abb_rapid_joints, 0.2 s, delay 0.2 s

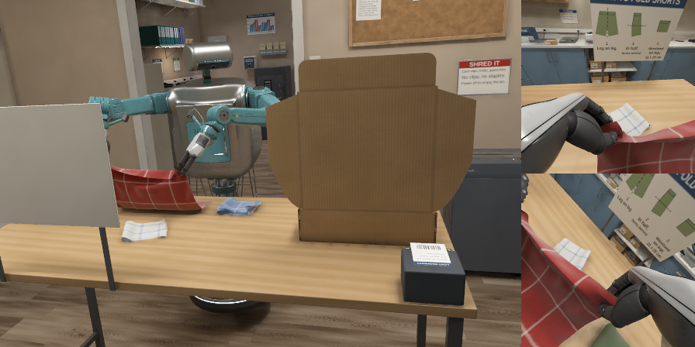R joints 100 22 -78 56 74 -75 24, 680 -171 178, -18 0 -98, 97 17 -18, 0, tips 16 43 122, 21 57 124, 4 55 124. L joints 89 34 -72 77 72 -56 72, 676 115 178, 1 -64 -77, -96 -22 17, 0, tips 16 -43 122, 21 -57 124, 4 -57 124. Torso joints 258. Base. Camera 1968 764 536, -93 -27 -27, -26 96 -7
T_ROB_R: MoveAbsJ [99.8,22.1,-77.8,55.7,73.6,-74.9,24.4], vmax, fine, tool0;
T_ROB_R: g_MoveTo 0.0;
T_ROB_R: Set_thumb [15.8,43.1,121.7];
T_ROB_R: Set_index [21.2,56.7,123.8];
T_ROB_R: Set_middle [4.5,55.4,124.2];
T_ROB_L: MoveAbsJ [89.2,34.0,-72.0,77.1,72.1,-56.0,71.7], vmax, fine, tool0;
T_ROB_L: g_MoveTo 0.0;
T_ROB_L: Set_thumb [15.5,-42.7,121.8];
T_ROB_L: Set_index [21.2,-56.6,124.1];
T_ROB_L: Set_middle [4.3,-57.3,124.2];
Set_torso [257.9];
Set_base [0.0,0.0,0.0];

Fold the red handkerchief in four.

T_ROB_R: MoveAbsJ [97.0,22.0,-78.2,55.3,70.5,-69.4,24.7], vmax, fine, tool0;
T_ROB_R: g_MoveTo 0.2;
T_ROB_R: Set_thumb [15.8,44.7,121.0];
T_ROB_R: Set_index [21.1,55.3,123.1];
T_ROB_R: Set_middle [4.4,55.4,123.7];
T_ROB_L: MoveAbsJ [86.2,32.6,-72.1,73.7,69.9,-50.6,68.2], vmax, fine, tool0;
T_ROB_L: g_MoveTo 0.4;
T_ROB_L: Set_thumb [16.1,-45.3,120.8];
T_ROB_L: Set_index [21.0,-53.8,123.1];
T_ROB_L: Set_middle [4.3,-57.7,124.1];
Set_base [0.2,0.0,0.0];
